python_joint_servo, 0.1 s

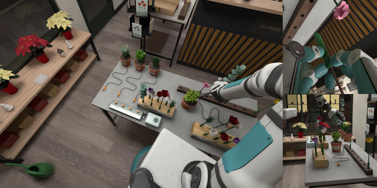R joints -11 25 132 33 -25 -18, 613 45 306, 72 -10 -69, 68 -9 72, 41, tips 0 -29 147, 12 -3 143, 17 23 147, -17 23 147, -12 -2 143. Torso joints 886. Base. Camera -4 224 993, 39 27 -88, 56 -83 0
arm.servo_j([-0.186, 0.434, 2.305, 0.574, -0.444, -0.307])
arm.gripper.move(0.041)
arm.move_thumb(0.000, -0.029, 0.147)
arm.move_index(0.012, -0.003, 0.143)
arm.move_middle(0.017, 0.023, 0.147)
arm.move_ring(-0.017, 0.023, 0.147)
arm.move_little(-0.012, -0.002, 0.143)
torso.move(0.886)
base.move(0.000, 0.000, 0.000)

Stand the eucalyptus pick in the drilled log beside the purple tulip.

arm.servo_j([-0.042, 0.344, 2.375, 0.261, -0.400, -0.165])
arm.gripper.move(0.040)
arm.move_index(0.004, -0.002, 0.138)
arm.move_little(-0.004, -0.002, 0.139)
